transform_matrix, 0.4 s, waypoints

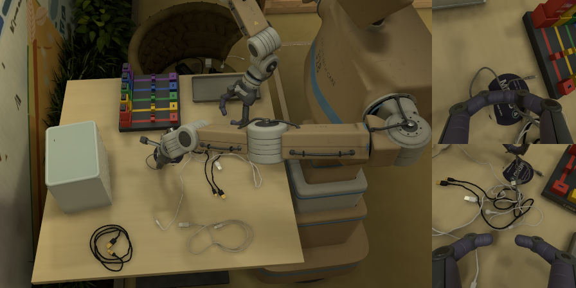R 355 -76 77, 48 25 -84, 45 -89 0, 31, tips 0 -24 130, 0 23 131. L 581 -1 33, 25 -46 -85, -33 -87 37, 0, tips 0 5 130, 0 -5 130. Base. Camera 510 737 1124, -8 -57 -82, -99 13 1
right matrix: 0.751 0.453 0.481 0.355 0.380 -0.892 0.246 -0.076 0.540 -0.002 -0.842 0.077; gripper: 0.031; thumb: 0.000 -0.024 0.130; index: 0.000 0.023 0.131
left matrix: 0.909 -0.331 0.253 0.581 -0.186 -0.867 -0.463 -0.001 0.373 0.374 -0.849 0.033; gripper: 0.000; thumb: 0.000 0.005 0.130; index: 0.000 -0.005 0.130
base: 0.000 0.000 0.000

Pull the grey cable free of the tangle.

right matrix: 0.750 0.453 0.481 0.355 0.380 -0.892 0.246 -0.076 0.541 -0.002 -0.841 0.077; thumb: 0.000 -0.023 0.130; index: 0.000 0.023 0.130
left matrix: 0.908 -0.331 0.257 0.582 -0.185 -0.868 -0.461 -0.001 0.376 0.371 -0.849 0.034; thumb: 0.000 -0.016 0.110; index: 0.000 0.027 0.098
